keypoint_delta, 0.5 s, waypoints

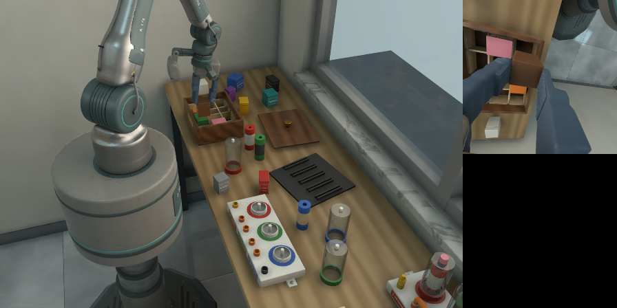R -132 831 1364, -17 98 -4, -95 -18 -24, 42. Base. Camera 1000, -1 62 79, 100 1 0

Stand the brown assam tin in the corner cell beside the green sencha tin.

R503520490491499497511502496 B500500500
